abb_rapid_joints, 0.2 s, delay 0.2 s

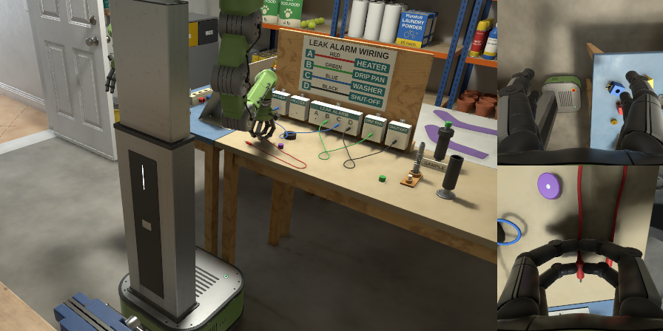R joints -16 -25 40 90 130 134 -23, 380 -112 22, 0 0 -100, -98 19 0, 0, tips 18 -7 131, 18 5 130, -18 10 129, -18 -11 129. L joints 68 -16 77 48 127 139 -125, 235 589 129, 0 0 -100, 100 -6 0, 126, tips 18 74 147, 18 -74 147, -18 -74 147, -18 74 147. Torso joints 765. Base. Camera -1020 -1007 746, 73 50 -46, 58 -81 5
T_ROB_R: MoveAbsJ [-15.9,-25.1,40.3,90.4,130.4,133.9,-22.6], vmax, fine, tool0;
T_ROB_R: g_MoveTo 0.0;
T_ROB_R: Set_thumb [18.4,-7.4,130.6];
T_ROB_R: Set_index [18.4,5.2,130.4];
T_ROB_R: Set_middle [-18.4,9.8,128.8];
T_ROB_R: Set_ring [-18.4,-11.1,128.9];
T_ROB_L: MoveAbsJ [68.4,-15.9,76.7,47.7,127.0,138.6,-125.1], vmax, fine, tool0;
T_ROB_L: g_MoveTo 126.1;
T_ROB_L: Set_thumb [18.4,74.0,146.6];
T_ROB_L: Set_index [18.4,-74.1,146.5];
T_ROB_L: Set_middle [-18.4,-74.1,146.5];
T_ROB_L: Set_ring [-18.4,74.1,146.5];
Set_torso [765.4];
Set_base [0.0,0.0,0.0];

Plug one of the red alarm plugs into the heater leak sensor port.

T_ROB_R: MoveAbsJ [-13.9,-25.9,48.7,89.9,120.7,147.2,-18.7], vmax, fine, tool0;
T_ROB_R: Set_thumb [18.5,8.8,117.5];
T_ROB_R: Set_index [18.4,-20.8,109.3];
T_ROB_R: Set_middle [-18.4,-13.2,112.2];
T_ROB_R: Set_ring [-18.4,12.5,112.3];
